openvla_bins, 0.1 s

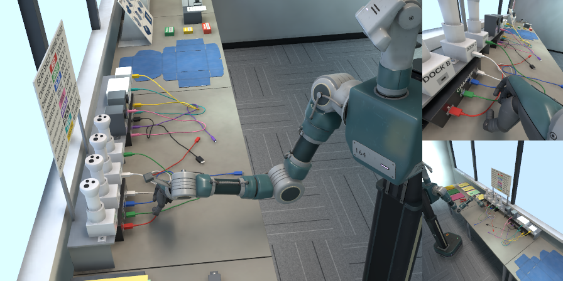R -186 214 1637, -44 76 48, -7 -56 82, 20, tips 16 22 107, 17 70 108, 6 43 74, -10 40 66, -22 39 59. Base. Camera 1168, -5 -82 -57

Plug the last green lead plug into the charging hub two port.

126 130 131 128 128 128 30 128 130 128 128 125 128 128 128 128 128 128 128 128 128 128 128 128 128
